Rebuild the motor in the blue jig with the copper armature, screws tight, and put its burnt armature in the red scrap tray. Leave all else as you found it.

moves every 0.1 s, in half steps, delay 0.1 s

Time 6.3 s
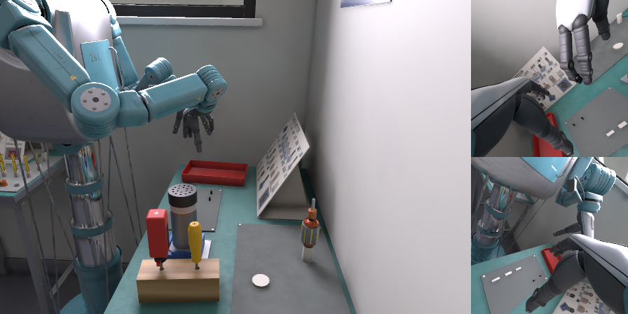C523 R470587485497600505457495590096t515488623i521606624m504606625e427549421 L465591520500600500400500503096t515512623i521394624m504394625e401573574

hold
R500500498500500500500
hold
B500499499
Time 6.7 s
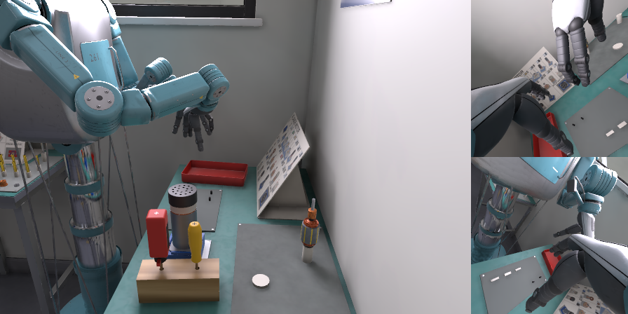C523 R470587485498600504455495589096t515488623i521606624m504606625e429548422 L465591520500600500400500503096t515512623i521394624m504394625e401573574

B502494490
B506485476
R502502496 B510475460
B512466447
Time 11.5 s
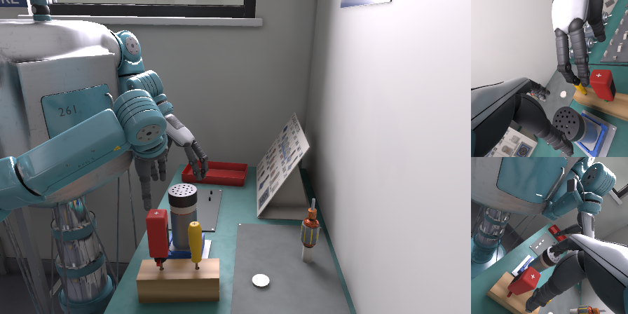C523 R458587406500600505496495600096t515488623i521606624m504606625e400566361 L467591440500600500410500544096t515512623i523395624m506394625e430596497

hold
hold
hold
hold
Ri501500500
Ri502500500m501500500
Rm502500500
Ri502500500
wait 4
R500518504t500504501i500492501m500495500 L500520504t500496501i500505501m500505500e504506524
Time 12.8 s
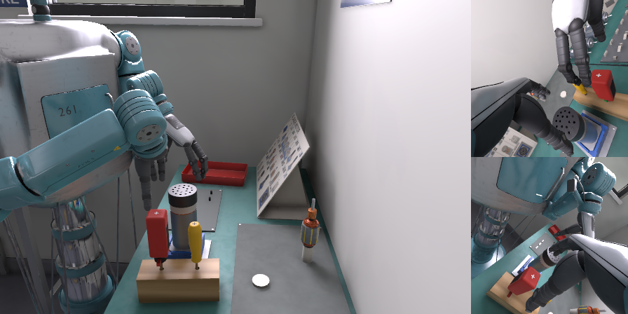C523 R458587406500600505496495600096t515488623i524605624m506606625e400566361 L467591440500600500410500544096t515512623i524395624m506394625e430596497

R499540509t500510501i500487501m500489500 L501542508500498500500e505510546
R500562511t500511501i500486501m500488500 L501558508t500496501m500505500e494514553
R501574508t500512500i500496500m500488500 L501562506t500495501i500502500m500501500
R501580502t500505500i500496500m500495500 L499552503t500499500i500501500m500501500
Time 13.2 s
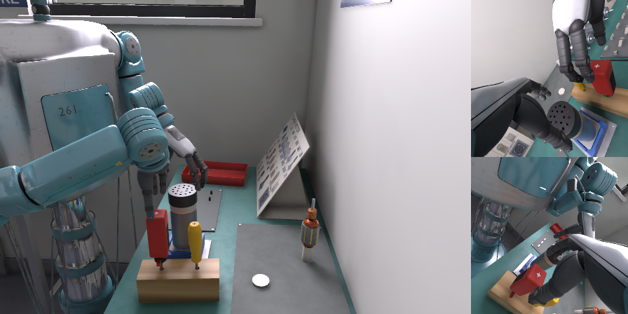C523 R458597408499600505496495600081t515498624i524592626m506595625e398569362 L467600441500600500410500543093t515508624i524400625m506399625e430598504

R500578500t500505500m500496500 L500536500i500499500
R500574500t500507501i500495500m500497500 L500520500i500499500
R500568500t500502500i500499500m500498500
R500554500t500506500i500498500m500497500
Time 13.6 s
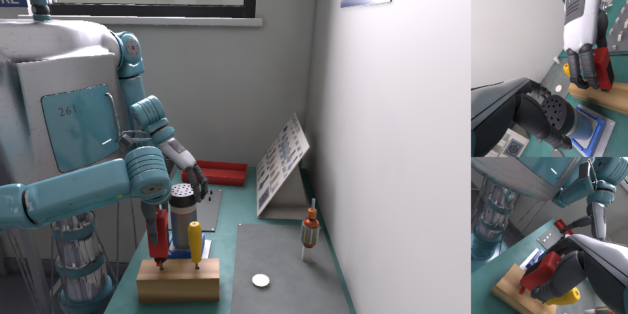C523 R458613408499600505496495600068t515506625i524588626m506590625e395575365 L467607441500600500410500543092t515507624i524399625m506399625e427599509

R500536500t500498500i500501500m501500500
R500516500t500498500
hold
hold
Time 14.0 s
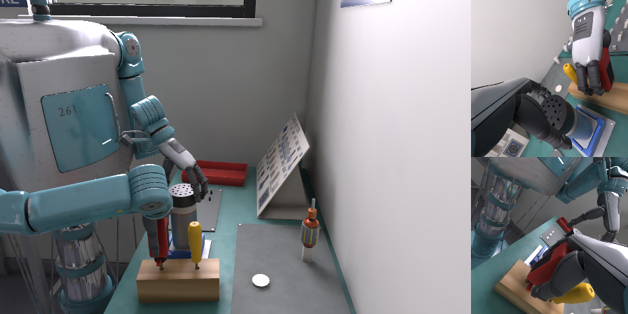C523 R458620408499600505496495600069t515505625i524589626m507589625e394577367 L467607441500600500410500543092t515507624i524400625m506399625e427599509

R500500500
Le508498503
Le540492518
Le577482532
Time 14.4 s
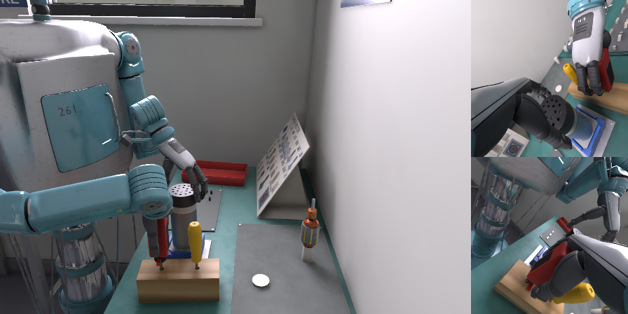C523 R458620408500600505496495600069t515505625i524589626m507589625e394577367 L467607441500600500410500543092t515507624i524400625m506399625e427599510

R500500500500498500500 Le593472534
Le591464530
Le589456525
Le585450520
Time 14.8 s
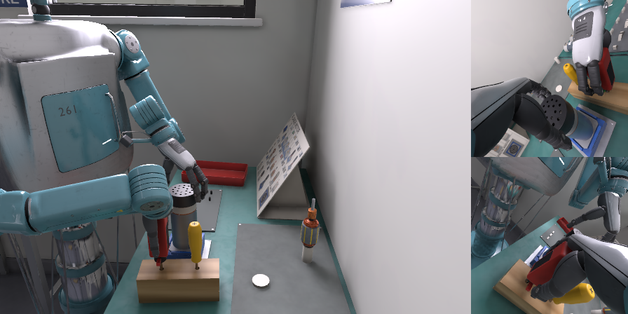C523 R458620408500600505495495600069t515505625i524589626m507589625e394577367 L467607441501600500410501543092t515507624i524400625m506399625e445594516

Le580446514
Le576442509
Le571436504
R500500500 Le565432500
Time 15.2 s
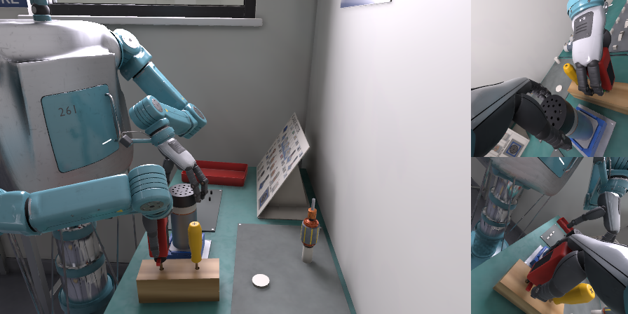C523 R458620408499600505495495600069t515505625i524589626m507589625e394577367 L467607441501600500410501543092t515507624i524400625m506399625e462582519

Le561428495
Le555424492
L500500500e549422488
Le544420481
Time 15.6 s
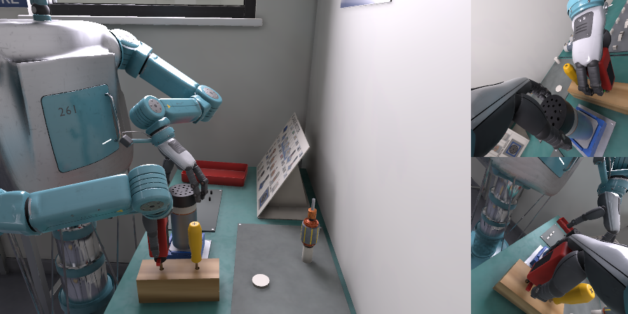C523 R458620408500600505495495600069t515505625i524589626m507589625e394577367 L467607441501600500410501543092t515507624i524400625m506399625e475567518

Le538418477
Le529426477
hold
L500500500
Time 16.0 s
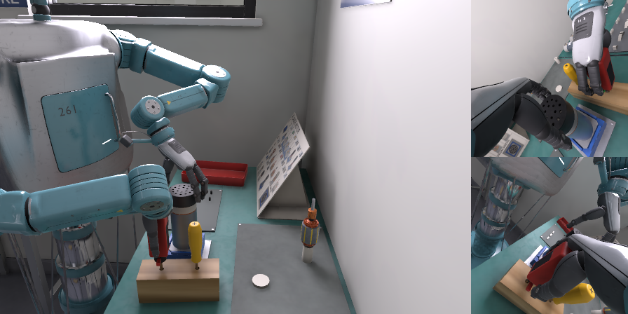C523 R458620408499600505495495600069t515505625i524589626m507589625e394577367 L467607441501600500410501543092t515507624i524400625m506399625e483550514

hold
hold
Rm500499500 Lt500498500
Rt500505500i500495500m500494500 Lt500494500i500505500m500505500
Rt500510500i500489500m500488500
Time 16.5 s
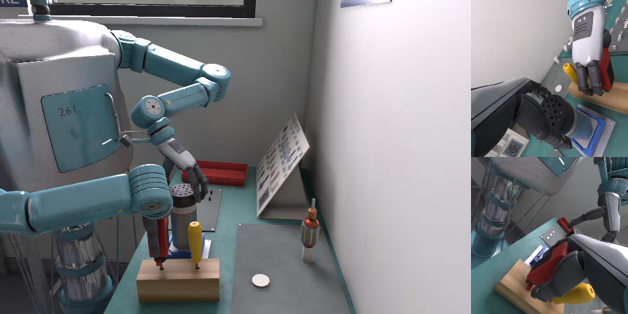C523 R458620408500600505495495600069t515505625i524589626m507589625e394577367 L467607441500600500410500543091t515506624i524400625m506399625e484549513

Rt500511500i500489500m500488500 Lt500495500i500504500m500505500
Rt500510500i500489500m500488500 Lt500494500i500504500m500505500
Rt500510500i500488500m500488500 Lt499494500i500505500m500505500
Rt500509500i500492500m500495500 Lt500494500m501505500
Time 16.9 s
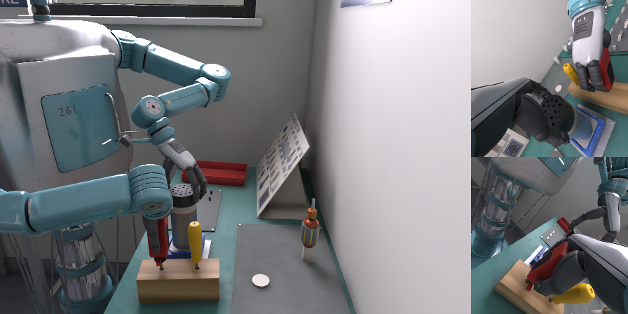C523 R458620408500600505495495600044t515516625i524576626m507574625e394577367 L467607441500600500410500543077t516498624i524406626m506406625e484549513

Rt500499500i500499500m500499500 Lt500495500i500504500m501505500
Rt501511497i499495498m499494497 Lt500499500i500505500m500505500
Rt502523494i498489497m499488496 Lm499500500
Rt502531491i498485496m499485494 Lt500491500i500503500m500503500
Lt501477499i499507500m500509499
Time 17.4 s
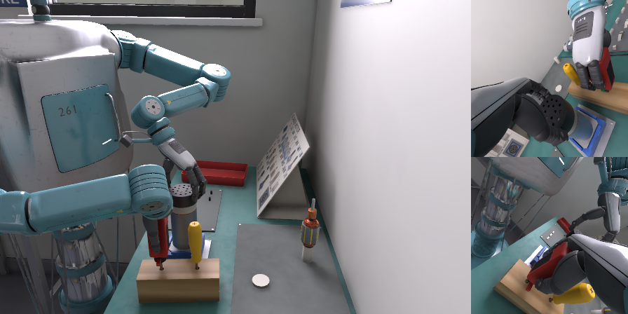C523 R458620408499600505495495600037t516519624i524571625m506571625e394577367 L467607441500600500410500543071t515497624i524411625m506410625e484549513

Rt502531491i499484496m499483495 Lt502466496i499514500m500515498
L500494500t502466496i499515500m500516498
L502486499t501466494i499517499m500517497e504486498
L502478499m500518497
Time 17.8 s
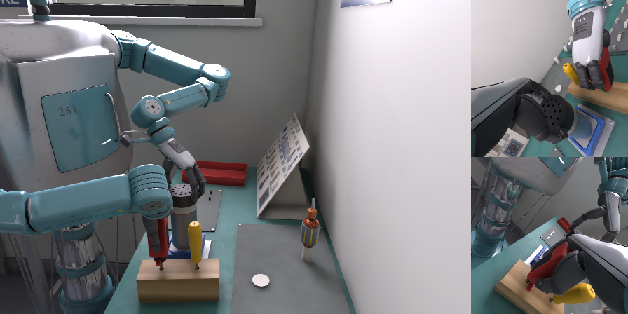C523 R458620408499600505495495600036t515519624i524570625m506570625e394577367 L467607441500600500410500543067t516493625i524411625m506411625e484549513

L500474500
L501484502
hold
L500498500
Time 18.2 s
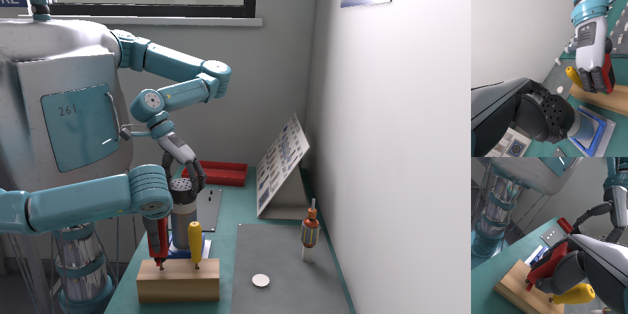C523 R458620408500600505495495600036t515519624i524570625m506570626e394577367 L467603441500600500410500543067t515493624i524412625m506411625e485546513

hold
hold
R500492500 L502484499
R500480500 L505462502
R500464500 L532462514
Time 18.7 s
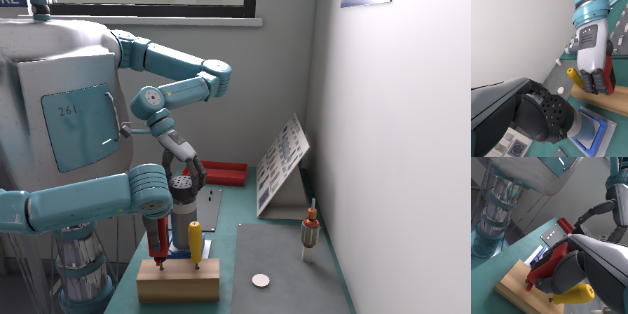C523 R458619408499600505495495600036t515519624i524570625m506570626e394577367 L468600441500600500410500543067t515493624i524412625m506411625e485546513

R500456500 L570484531
R501444502 L594504542e502476586
R501436502 L600514546e496478582
R500434500 L597526543e491490571
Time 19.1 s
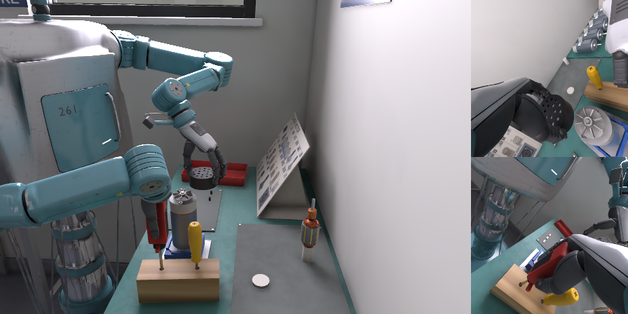C523 R458609408500600505495495600036t515519624i524570625m506570626e395575365 L483598448500600500410500543067t515493624i524412625m506411625e486540525

R499434498 L594542540e488502558
R500442500 L586558537t503466495
R500452500 L576570535
R501470502 L571578533
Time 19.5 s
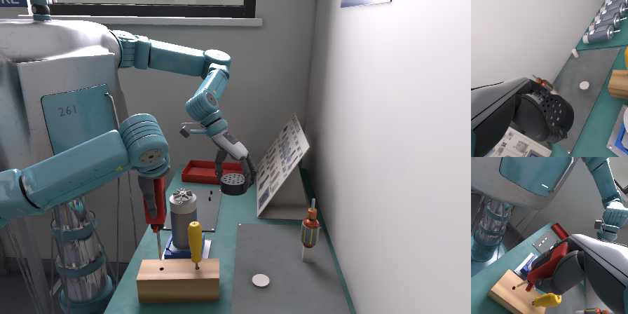C523 R458596408500600505495495600036t515519624i524570625m506570626e398570363 L502608456500600500410500543067t515493624i524412625m506411625e484540538

R500486500 L567582530
L566584528e494526496
L565584529e495526489
L564584527e495532483
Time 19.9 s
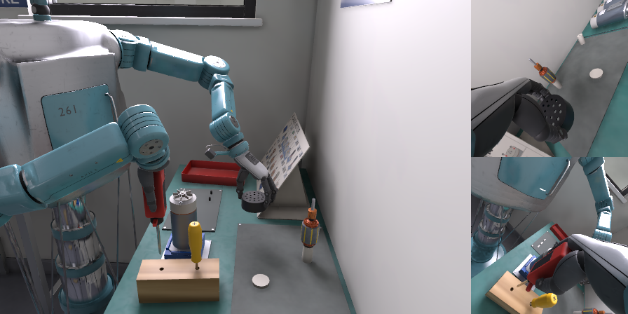C523 R458594408500600505495495600036t515519624i524570625m506570626e399569363 L517625463500600500410500543067t515493624i524412625m506411625e482546540

L561588526e493538475
L545584518e493540468
L521574508e491540469
L504558500
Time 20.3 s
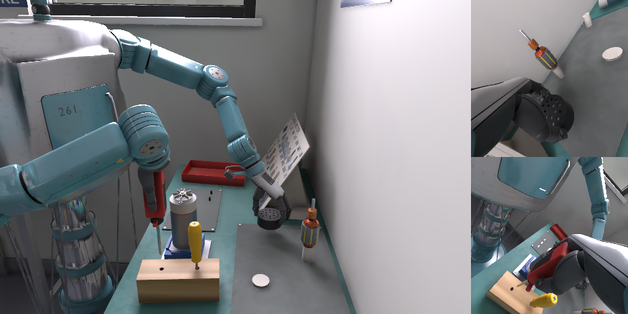C523 R458594408500600505495495600036t515519624i524570625m506570626e399569363 L529643468500600500410500543067t515493624i524412625m506411625e481553534

L497542499
L497524499
hold
hold
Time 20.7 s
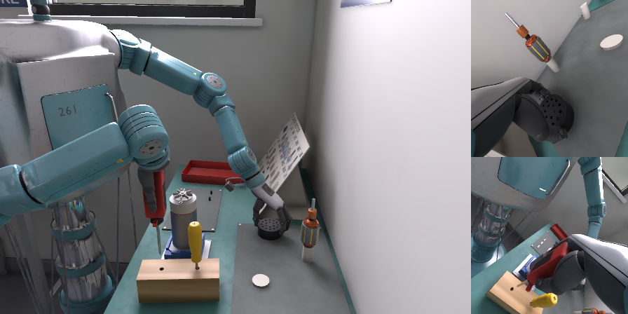C523 R458594408500600505495495600036t515519624i524570625m506570626e399569363 L529651468500600500410500543067t515493624i524412625m506411625e479559530

hold
Lt503468495i498516499m500516497
L500500500t501484499i499508500m500508499
Lt499500500i500499500m500500501
Lt500501500m500499500
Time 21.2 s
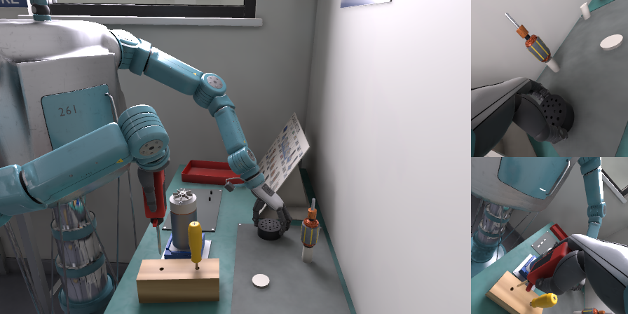C523 R458594408500600505495495600036t515519624i524570625m506570626e399569363 L529651468500600500410500543068t516494624i524411625m506411625e479559530

Lt500501500i500498500m500498500
Lt500501500i500498500m500498500
Lt500502500i500497500m500497500
Ri498485496m500484493 Lt500510500i500492500m500492500
Li500492500m500491500
Lt500506500i500495500m500495500
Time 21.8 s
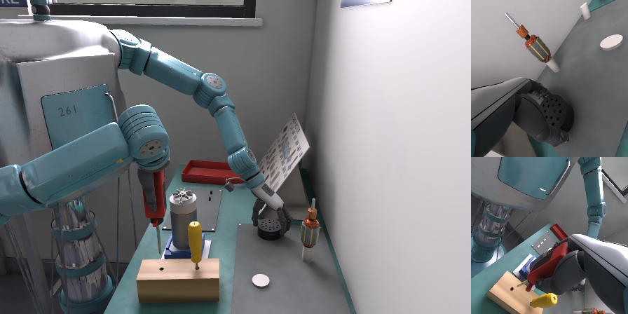C523 R458594408500600505495495600036t515519624i524570625m506570626e399569363 L529651468500600500410500543078t515499624i524406625m506406625e479559530

Lm500499500
L500484500m500501500
L500460500t500499500i499501500m500501500
L491438495
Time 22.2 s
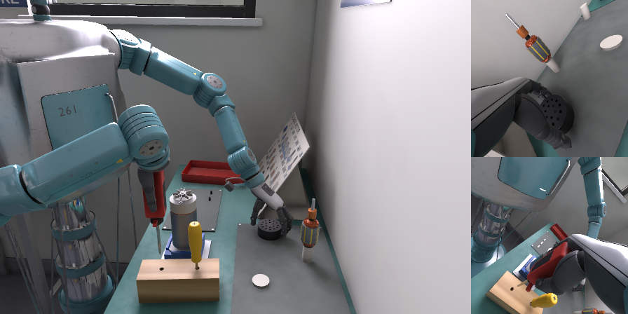C523 R458594408500600505495495600036t515519624i524570625m507570625e399569363 L529650468500600500410500543090t515506624i524401625m506401626e479558531

L475426487e510458528
L467432484e509462522
L472452486
L483476492
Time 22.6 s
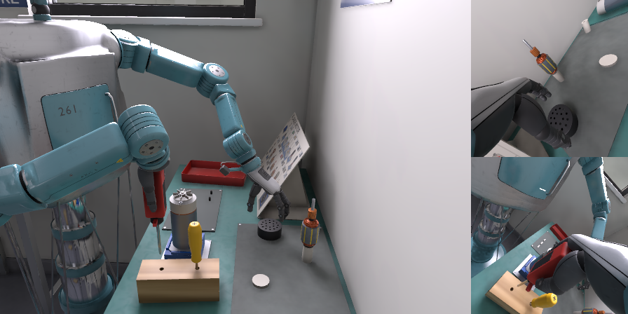C523 R458594408500600505495495600036t515519624i524570625m507570625e399569363 L525635466501600500410501543088t515505624i523402625m506401625e481551537

L494490496
hold
hold
hold
Li500499500m500502500
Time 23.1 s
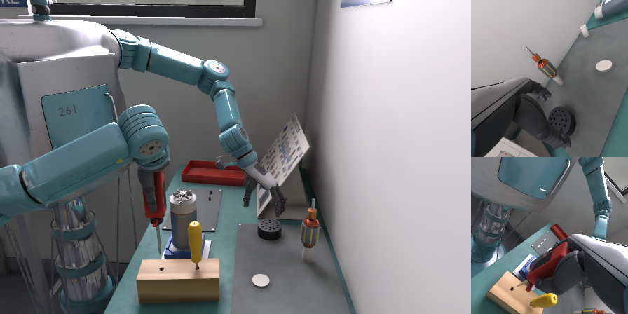C523 R458594408500600505495495600036t515519624i524570625m507570625e399569363 L522632465500600500410500543088t515505624i523402625m506401625e481549537

Lt500502500i498497500m499517497
Lt500505499i495495499m498544480
Lt500507499i493494499m499549461
Li494496499m501535458
hold
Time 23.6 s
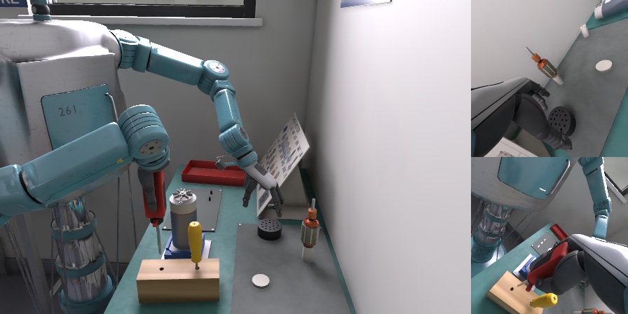C523 R458594408500600505495495600036t515519624i524570625m507570625e399569363 L522632465500600500410500543074t515509624i519397625m505443607e481549537

hold
Lm500502493
Li500501500m500500495
L492490497t500495501i500506501m500500496
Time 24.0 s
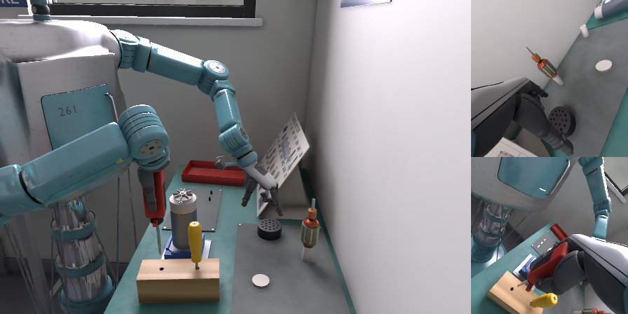C523 R458594408500600505495495600036t515519624i524570625m507570625e399569363 L522632465500600500410500543071t515512623i516396624m506456579e481549537

L482472493t500489501i500510501
L468450486t500488501i500510500
L453432481t500489499
L445422478t500490494i500508491
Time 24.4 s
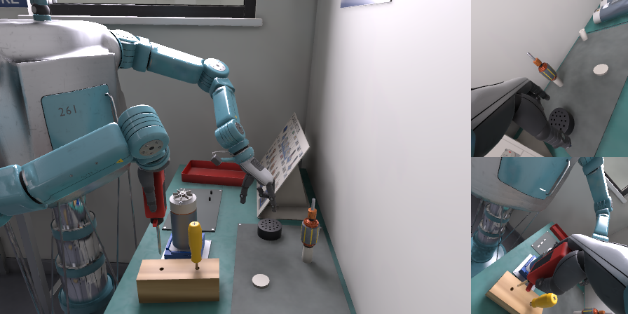C523 R458594408500600505495495600036t515519624i524570625m507570625e399569363 L518626463500600500410500543055t515502624i516407626m506456575e481547539

L442420477t500488486i500510484e509466501
L436426473t500488484i500510483
L428436470t501490487i501509489
R500498500 L420450465
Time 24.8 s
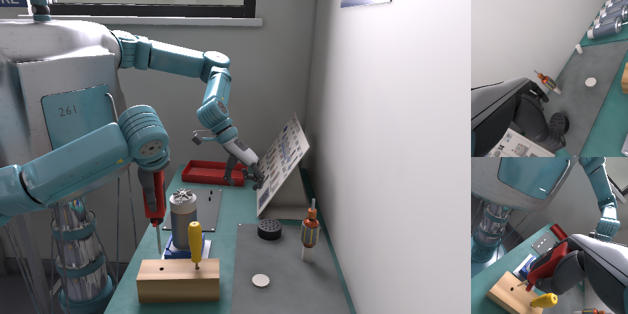C523 R458594408499600505495495600036t515519624i524570625m507570625e399569363 L506610458501600500410501543034t516487613i516420612m506456575e483541540

L414466461t500497498
L411482460t500495500i500504500e510508441
L408496459t500498500i500502500m500500499e508514431
L412504462i500502500e503520427
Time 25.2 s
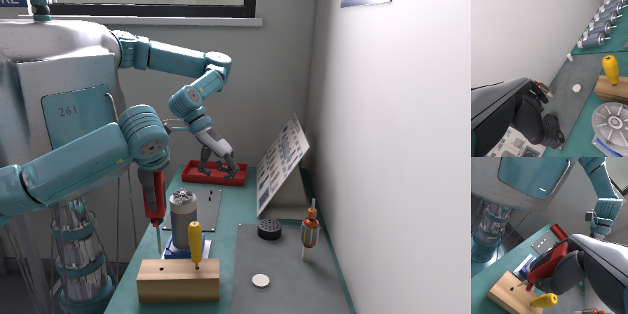C523 R458594408500600505495495600036t515519624i524570625m507570625e399569363 L488602450500600500410501543025t516481607i517426607m506456575e485542531

L418506466e498524429
L434506472t500498499i500503499m500500499e496522441
L455504480t500501500i500501500m500500501
L476502489t500498500i500502500m501500500
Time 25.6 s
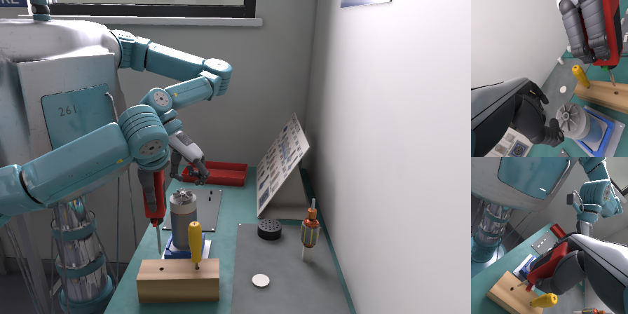C523 R458594408500600505495495600036t515519624i524570625m507570625e399569363 L470603443500600500410500543022t516479606i517429607m506456574e485546516

L491500495i500499501m500500501
Lt500499500
hold
Li500499500
hold
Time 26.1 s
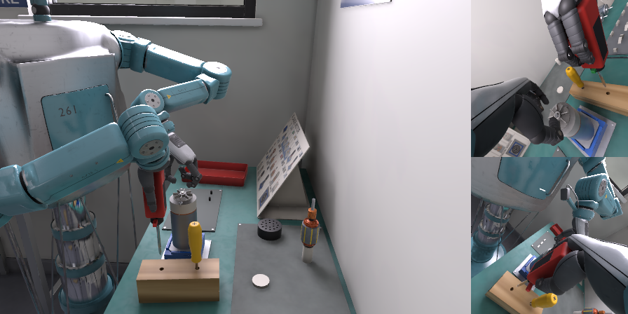C523 R458594408500600505495495600036t515519624i524570625m507570625e399569363 L467603441500600500410500543020t516478606i517429608m506456574e484547513

hold
L502518504
L504534505
L503536503
L501528502
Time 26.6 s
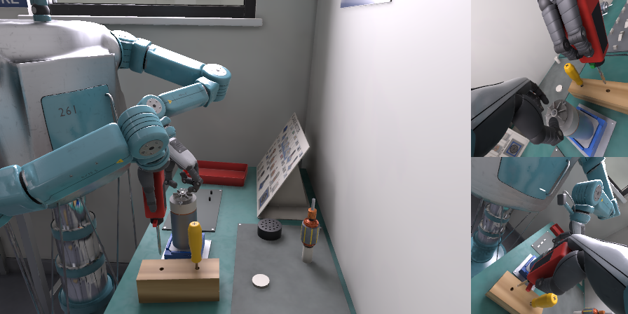C523 R458594408500600505495495600036t515519624i524570625m507570625e399569363 L468608442500600500410500543020t516478606i517428608m506456574e484549514

L500516500
L500506500
hold
hold
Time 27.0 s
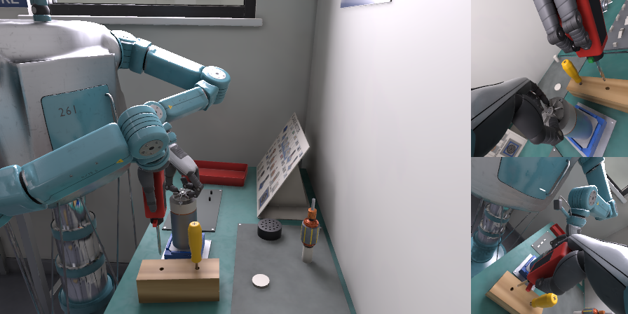C523 R458594408500600505495495600036t515519624i524570625m507570625e399569363 L468611442500600500410500543020t516478606i517428608m506456574e483551515

Lt500498500i500503500
Lt501495500i501505500
hold
Li501505500
Li500505500
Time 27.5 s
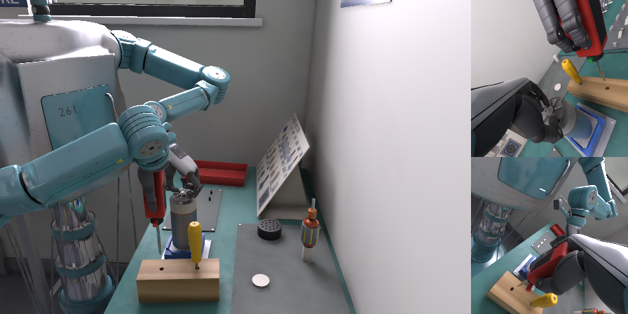C523 R458594408500600505495495600036t515519624i524570625m507570625e399569363 L468611442500600500410500543015t517474606i518432608m506456574e483551515

Lt500498500i500505500
Lt500497500i500505500
Lt501496500i501506500
Lt501495499i501506499
Lt501495499i501507499
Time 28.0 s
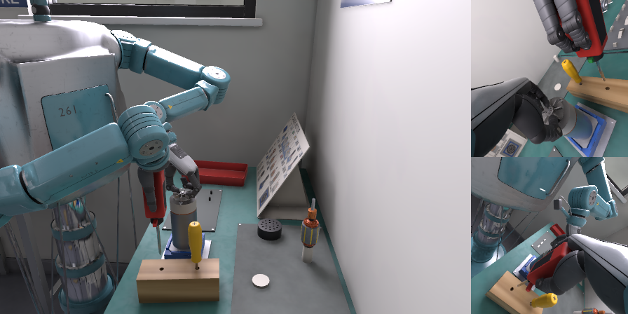C523 R458594408500600505495495600036t515519624i524570625m507570625e399569363 L468610442500600500410500543012t517473607i518437609m506456574e483551515

Lt501494499i501507498
Li501507498
Li501508498
L500502500t501493498
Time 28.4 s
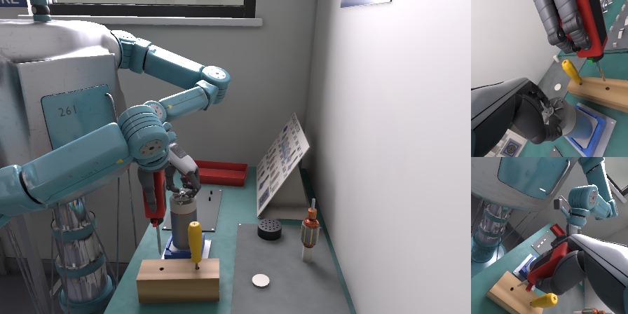C523 R458594408500600505495495600036t515519624i524570625m507570625e399569363 L468610442500600500410500543011t517473608i518438610m506456574e483551515

hold
Lt501495498i501509497
Lt500498498
hold
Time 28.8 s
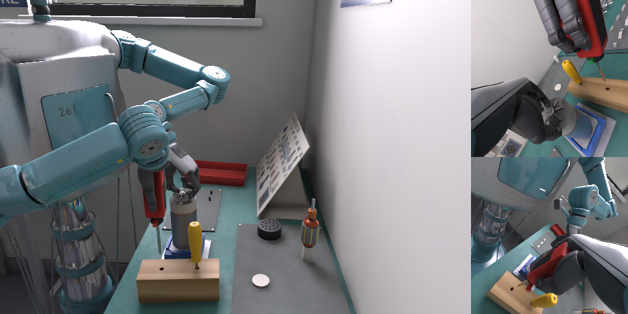C523 R458594408500600505495495600036t515519624i524570625m507570625e399569363 L468610442500600500410500543011t517473608i518438611m506456574e483551515

hold
hold
hold
Lt501497498i501505497
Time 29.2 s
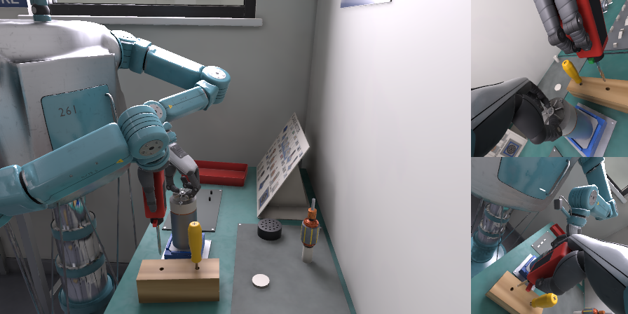C523 R458594408500600505495495600036t515519624i524570625m507570625e399569363 L468610442500600500410500543011t517473608i518439611m506456574e483551515

Lt501494497i502508496m500500498
Lt501492496i502510494m500500497
R500494500500502500500 L498500501t501492496m500500497
R500476500500508500500 L498488501m500500497
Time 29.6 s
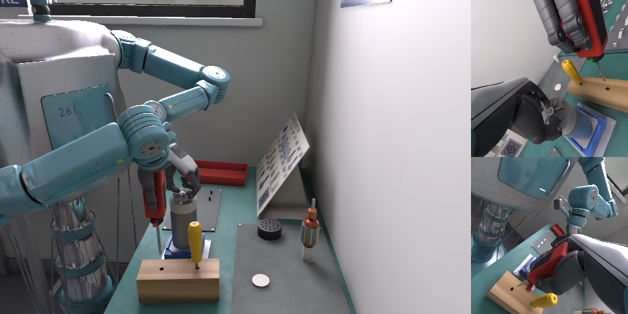C523 R458594408499600505495495600036t515519624i524570625m507570625e399569363 L468610442500600500410500543010t517473608i518438610m506456572e483551515

R500454500497516499500 L502474499m500500497
R501428502496524500500 L513458499m500500497e510468502
R503412501494530502500 L528452499
R513412501496532502500 L565468498m500500497
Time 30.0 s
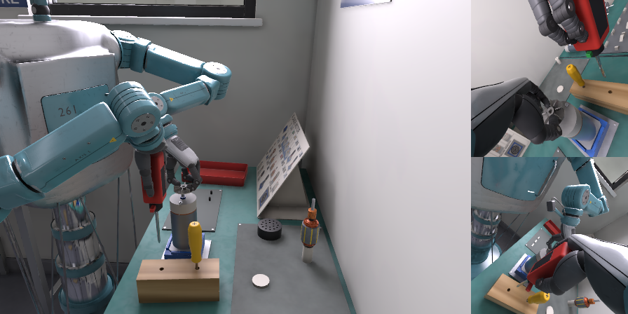C523 R458582408500600503509497600036t515519624i524570625m507570625e400567361 L470604442500600500410500543010t517472608i518438610m506456569e484548515

R526426500498534501500 L598492499
R544444501498534501500 L613504499
R558460499498534501500 L613510499m500500497e502482525
R572472500498534501500 L606528498
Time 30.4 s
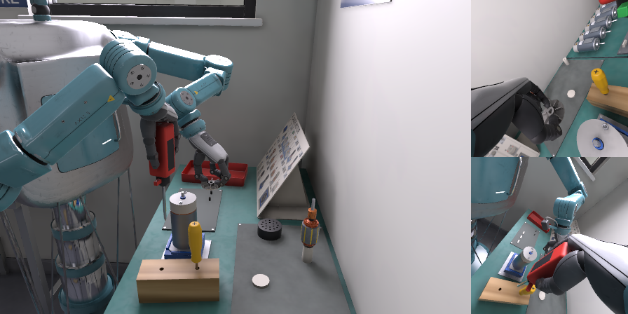C523 R465568408500600501534500594036t515519624i524570625m507570625e405559360 L490602441500600500410500543010t517472608i518438610m506456566e486543522

R580482498499534498500 L595550498
R582486499499536498500 L583574501m500499498
R584486499499536498500 L570588500
R582486498499534498500 L557598502e490540476
